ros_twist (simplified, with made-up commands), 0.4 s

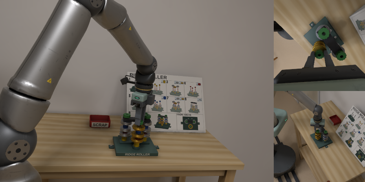R 529 -36 976, 0 0 -100, 98 20 0, 29. Base. Camera -213 -494 1319, 81 53 -25, 57 -81 12

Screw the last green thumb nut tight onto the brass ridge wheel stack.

twist: {linear: {x: 0.000, y: 0.000, z: 0.002}, angular: {x: 0.00, y: 0.00, z: -2.09}}
gripper: {position: 0.018}
cmd_vel: {linear: {x: 0.000, y: 0.000}, angular: {z: 0.000}}
